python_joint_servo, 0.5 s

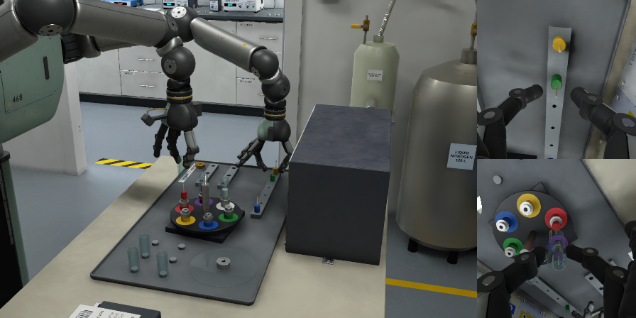R joints 120 3 -115 88 -68 31 26, 531 18 168, 0 0 -100, -84 54 0, 18, tips 0 -19 144, 23 78 145, 0 16 145, -23 89 140. L joints 103 20 -131 52 -67 32 -53, 689 287 60, 0 -1 -100, 100 5 0, 30, tips 0 25 145, 23 -103 129, 0 -23 147, -23 -96 135. Torso joints 726. Base. Camera 1036 -1081 670, -29 88 -38, 95 31 0
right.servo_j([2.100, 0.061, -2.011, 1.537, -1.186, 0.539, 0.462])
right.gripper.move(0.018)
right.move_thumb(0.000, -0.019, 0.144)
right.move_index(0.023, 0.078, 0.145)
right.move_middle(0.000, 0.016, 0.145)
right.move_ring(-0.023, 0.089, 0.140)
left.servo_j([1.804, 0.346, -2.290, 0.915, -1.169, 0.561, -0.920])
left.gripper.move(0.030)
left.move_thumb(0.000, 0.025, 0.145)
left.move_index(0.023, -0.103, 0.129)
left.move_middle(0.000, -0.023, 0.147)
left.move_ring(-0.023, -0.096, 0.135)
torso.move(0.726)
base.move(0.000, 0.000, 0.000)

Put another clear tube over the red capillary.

right.servo_j([2.074, 0.072, -2.015, 1.545, -1.169, 0.517, 0.465])
right.gripper.move(0.003)
right.move_thumb(0.000, -0.011, 0.141)
right.move_middle(0.000, 0.004, 0.141)
left.servo_j([1.805, 0.346, -2.289, 0.916, -1.170, 0.561, -0.919])
left.gripper.move(0.031)
left.move_index(0.023, -0.102, 0.130)
left.move_ring(-0.023, -0.100, 0.131)
